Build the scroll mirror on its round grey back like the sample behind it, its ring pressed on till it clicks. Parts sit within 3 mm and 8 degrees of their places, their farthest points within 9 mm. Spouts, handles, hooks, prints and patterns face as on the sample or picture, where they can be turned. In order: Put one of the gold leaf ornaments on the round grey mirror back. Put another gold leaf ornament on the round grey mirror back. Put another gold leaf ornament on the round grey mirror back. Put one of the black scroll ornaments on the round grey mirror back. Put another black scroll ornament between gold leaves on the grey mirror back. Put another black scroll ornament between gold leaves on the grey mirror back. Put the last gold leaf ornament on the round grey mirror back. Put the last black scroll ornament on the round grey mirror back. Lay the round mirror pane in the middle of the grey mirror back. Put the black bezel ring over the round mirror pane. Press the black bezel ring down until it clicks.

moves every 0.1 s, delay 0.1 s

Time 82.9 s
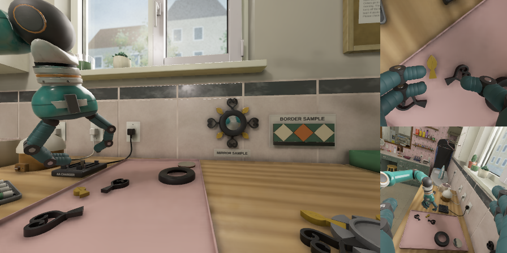C500 R558420306402508516513468594126t500425646i512574647m488574647e619485271 L443519324500595530566477572046t500532630i512468633m488468632e374478280 E506500

L511505508498519505500i500495506m500495506
L512507508498523507500i500498502
L513507508498527507500
L512506509497529507500
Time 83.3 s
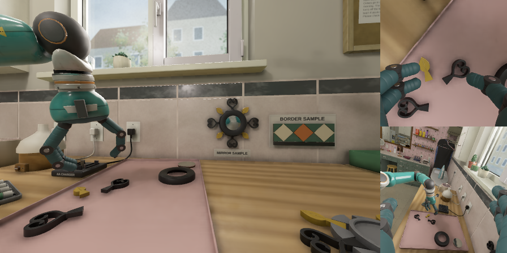C500 R558420306402508516513468594126t500425646i512574647m488574647e619485271 L447522327501596527586486549061t500539639i512461640m488462640e379482286 E506500

L512506509498529507500
L512507508498529507500t500501499
L511508508497527506500
L510508508496525505500
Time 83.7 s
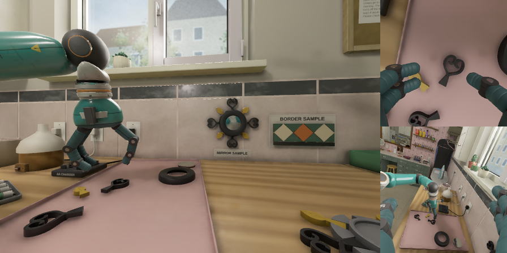C500 R558420306402508516513468594126t500425646i512574647m488574647e619485271 L453524331502598522600497507061t500540639i512462640m488461640e384485291 E506500

L508508506496521504500
L506509504496517503500
L504509502496513502500
L502506501498508502500
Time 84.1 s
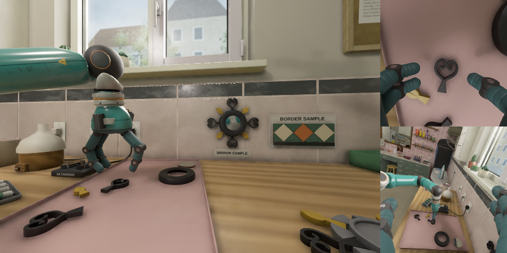C500 R558420306402508516513468594126t500425646i512574647m488574647e619485271 L456529333502599514597502475062t500540638i512462640m488461640e388487294 E506500

L500503501499504501500
L500501500
hold
hold
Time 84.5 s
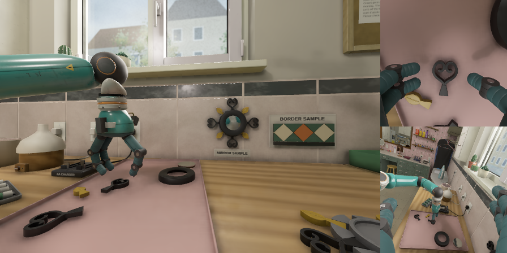C500 R558420306402508516513468594126t500425646i512574647m488574647e619485271 L456529333501599513596503472062t500540638i512462640m488461640e389487295 E506500

L501504501496499500500t500497497i500505493m500505493
L501507501492499501500t500495493
L502511501491500501500i500504493m500504493
L502512501493500501500t500497496i500502496m500502496
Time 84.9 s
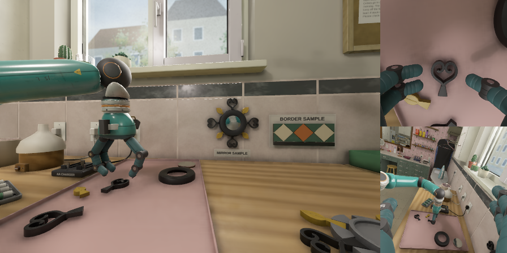C500 R558420306402508516513468594126t500425646i512574647m488574647e619485271 L457532333500600504596501472052t500535633i512467633m488467633e391488297 E506500

L500512500496500501500
L500509500t500498498m500501499
L500507500t500499501i500501500
L500505500t500499503i500503500m500503499
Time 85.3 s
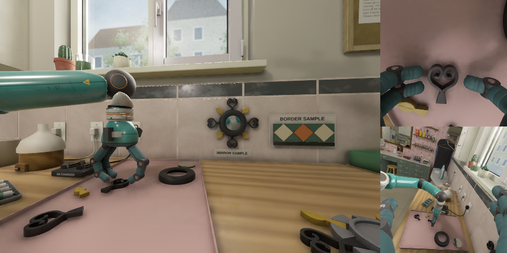C500 R558420306402508516513468594126t500425646i512574647m488574647e619485271 L457537333499600500596501472048t500533630i512468630m488468631e393490297 E506500

Lt500499499i500501500m500500499
Lt500499498i500499500
Lm500499500
Li500499500
Lt500497499i500504500m500504500
Li500505500
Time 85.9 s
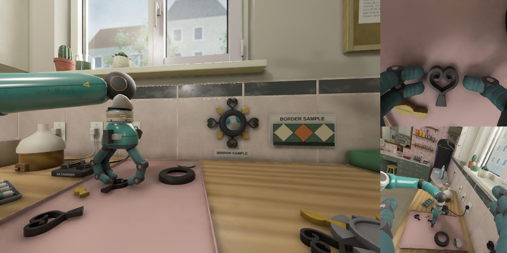C500 R558420306402508516513468594126t500425646i512574647m488574647e619485271 L457537333499600501596501472047t500532630i512469630m488469630e392491297 E506500

Lt500495500i500505500m500504501
Lt500495500i500505500m500504500
Lt500496500i500505500m500505500
Lt500497500i500505500m500505500
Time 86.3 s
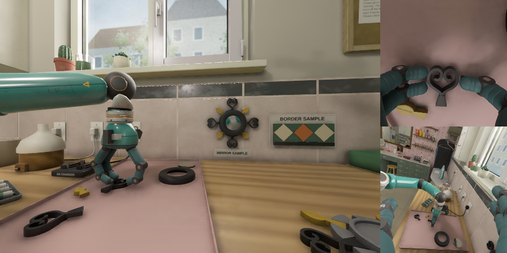C500 R558420306402508516513468594126t500425646i512574647m488574647e619485271 L457537333499600501596501472036t500527629i512475630m488474630e392491297 E506500

Lt500502500i500499500m500505500
Lt500500499i500501499m500500499
Lt500498499i500502499m500501499
Lt500497499
Lt500496499i500503499m500502499
hold
L500500500i500504499
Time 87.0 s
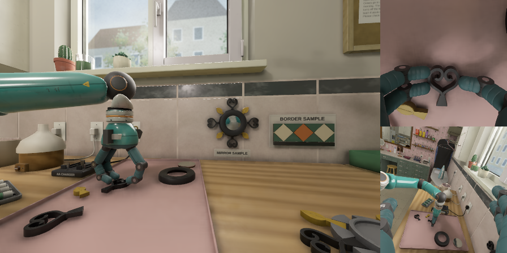C500 R558420306402508516513468594126t500425646i512574647m488574647e619485271 L457537333499600501596501472034t500527629i512476630m488476630e392491297 E506500

L500494500m500503499
L503486500t500496499
L512477498502499500500i500504499e506482507
L524473495505499499500e510478510
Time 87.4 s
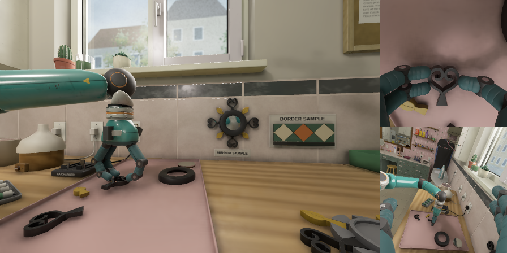C500 R558420306402508516512468594126t500425646i512574647m488574647e619485271 L459531333499600502596501473033t500527629i512476630m488476630e394487298 E506500

L539477491510498497500i500505499
L551486487513498494500m500503499
L557491487514498491500
L558495487513498490500
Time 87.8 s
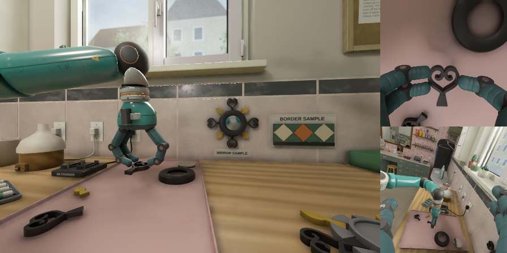C500 R558420306402508516512468594126t500425646i512574647m488574647e619485271 L476524329506598517597499475033t500527630i512477631m488476630e404485305 E506500

L559497487508497491500
L559498488502497492500
L559499488499498494500t500495498i500505498
L559500488498498495500
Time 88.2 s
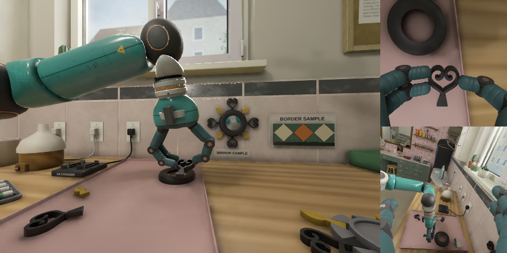C500 R558420306402508516512468594126t500425646i512574647m488574647e619485271 L503523324517595527597489478033t500527630i512477631m488476630e424488311 E506500

L559500488497498495500
L558501488495498497500t500494498m500504500
L559502489491498502500
L560504489488498507500m500504499
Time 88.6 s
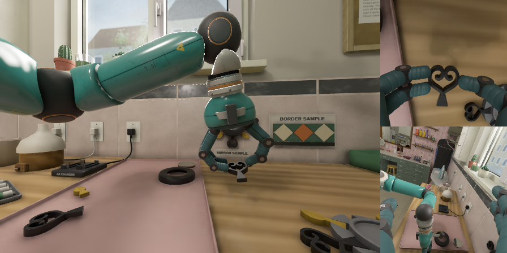C500 R558420306402508516512468594126t500425646i512574647m488574647e619485271 L532523318519596519597485483033t500527630i512477631m488477631e450487312 E506500

L555505489488498510500
L549507490489498510500e565481480
L542510492491498509500e556484476
L534513494494499506500e547491476
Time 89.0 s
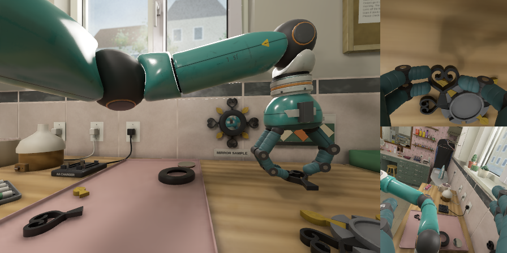C500 R558420306402508516512468594126t500425646i512574647m488574647e619485271 L552526313504600505599496488033t500527630i512477631m488477631e478480304 E506500

L523516496497499504500
L512515499499499501500
L504511500
L500504501500500500500
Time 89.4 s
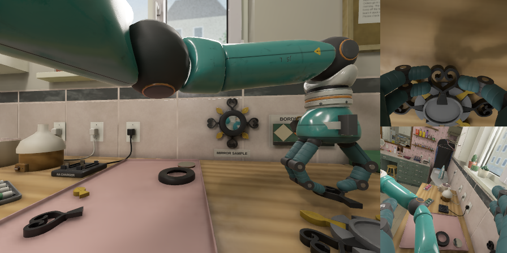C500 R558420306402508516512468594126t500425646i512574647m488574647e619485271 L561532312499600500599501489033t500527630i512477631m488477631e488481298 E506500

hold
hold
L500500500
L500502499500499498500
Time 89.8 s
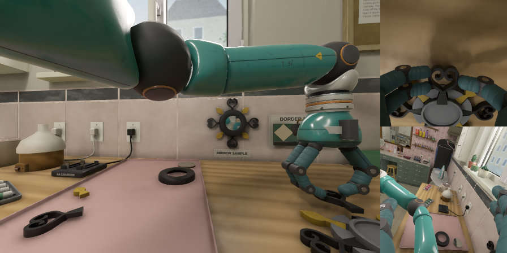C500 R558420306402508516513468594126t500425646i512574647m488574647e619485271 L561533312499600500599501489033t500527630i512477631m488477631e488481298 E506500

L500503498500498497500
L500504499500498497500
L500505499
L500505500
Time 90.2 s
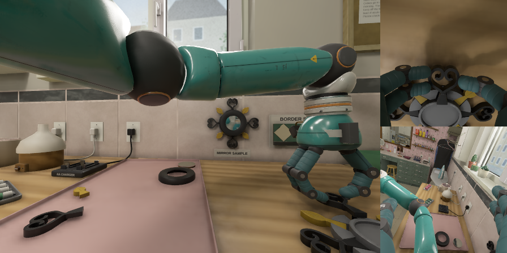C500 R558420306402508516513468594126t500425646i512574647m488574647e619485271 L561535311503600500600497491033t500527630i512477631m488477631e485483299 E506500

L500505500
L500505500
L500505500
L500505500
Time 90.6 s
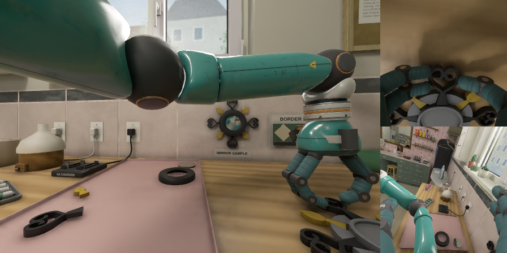C500 R558420306402508516513468594126t500425646i512574647m488574647e619485271 L561537311503600500600497491033t500527630i512477631m488477631e485484299 E506500

L500505500
hold
L500500500
hold
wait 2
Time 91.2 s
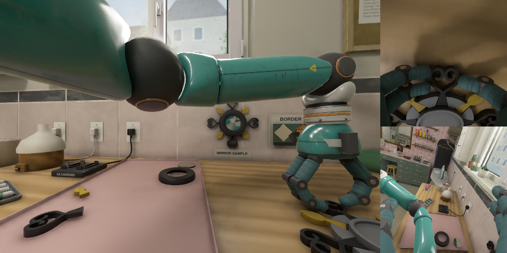C500 R558420306402508516513468594126t500425646i512574647m488574647e619485271 L561538311503600500600497491033t500527630i512477631m488477631e485485299 E506500

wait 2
Lt500495498m500503499
L500499500t500498499i500502499m500501499
Lt500501500i500499500m500499500
Lt500502500i500498500m500498500
Lt500504500i500496500m500496500
L500499500t500505500i500494500m500494500
L499493500t500503500i500495500
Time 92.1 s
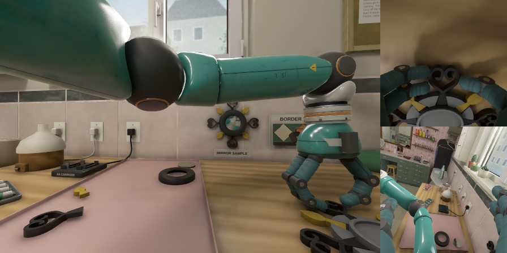C500 R558420306402508516513468594126t500425646i512574647m488574647e619485271 L561537311503600500600497491040t500530630i512473631m488473631e485484299 E506500

L497485500500501499500
L488478501502506498500
L477475503504511497500
L464479504507515496500
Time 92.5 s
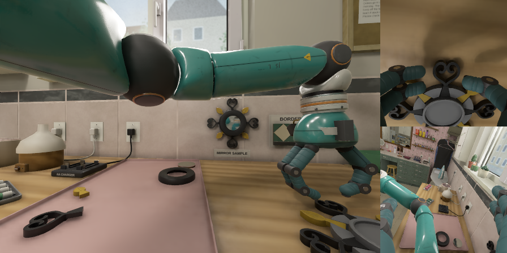C500 R558420306402508516513468594126t500425646i512574647m488574647e619485271 L555529312505600503598495482045t500532630i512470631m488470631e478481304 E506500

L455486504510519494500
L450491505512521494500
L446494505515524495500
L446496504515526498500
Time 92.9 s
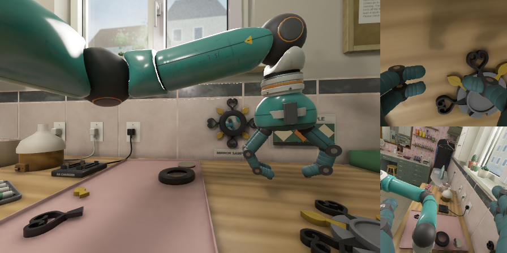C500 R558420306402508516513468594126t500425646i512574647m488574647e619485271 L537524314516598515589493456045t500532630i512470631m488470631e451481313 E506500

L447498503513527502500
L448498504511528505500
L448499505509527509500
L449500505508527511500
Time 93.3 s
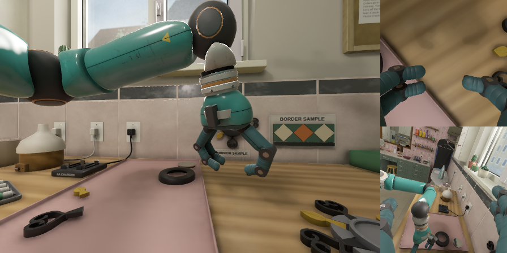C500 R558420306402508516513468594126t500425646i512574647m488574647e619485271 L514523316521594526563507423045t500532630i512470631m488470631e425479312 E506500

L450500505507528512500
L449500505507528512500
L449500505506527513500
L449501505504527514500
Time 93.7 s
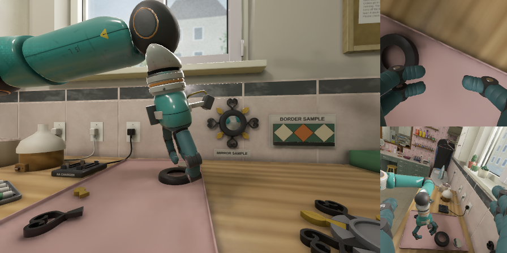C500 R558420306402508516513468594126t500425646i512574647m488574647e619485271 L488523319515595529518526405045t500532630i512470631m488470631e405475305 E506500

L449502505501527514500
L448502506499527514500
L446503507496527514500
L446504507494526513500
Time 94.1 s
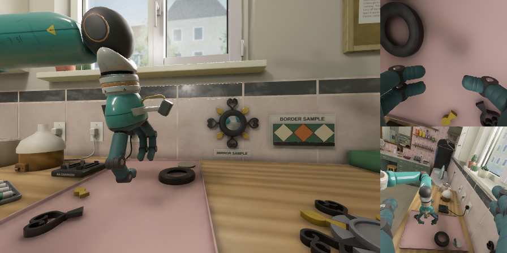C500 R558420306402508516513468594126t500425646i512574647m488574647e619485271 L467524321507597524479525405045t500532630i512470631m488470631e387471294 E506500

L449505506494523510500
L455507506495520507500
L463510504496516504500
L473512503498511503500
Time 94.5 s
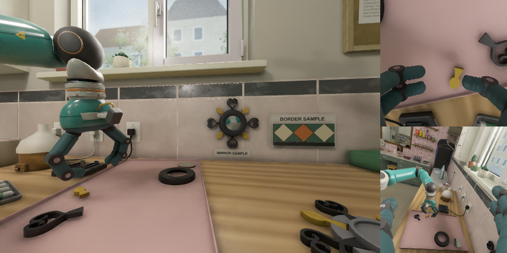C500 R558420306402508516513468594126t500425646i512574647m488574647e619485271 L446527323501599514447512416045t500532630i512470631m488470631e377468282 E506500

L485514502500507502500e495498492
L493511501500504501500
L498504500500502501500
L500501500
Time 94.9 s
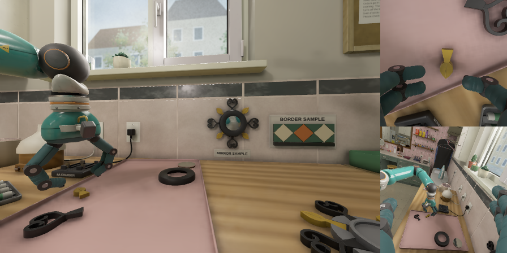C500 R558420306402508516513468594126t500425646i512574647m488574647e619486271 L440532324500599513439510421045t500532630i512470631m488470631e375468280 E506500

hold
Lt500501500i500501500m500501500
L500503500497499500500t500497500i500505500m500505500
L500507500492499499500
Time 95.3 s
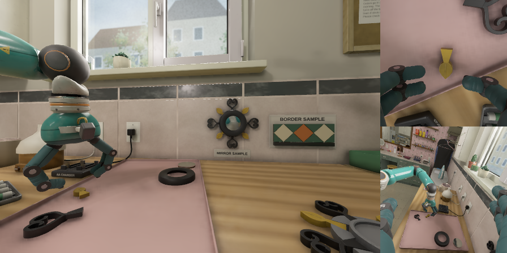C500 R558420306402508516513468594126t500425646i512574647m488574647e619485271 L440532324499599512439510422045t500532630i512470631m488470631e375468280 E506500

L500510500491499499500t500494500i500505500m500505500
L500511500494499500500t500495500i500505500m500505500
L500510500497499500500i500505500m500505500
L499507500t500497500i500505500m500505500
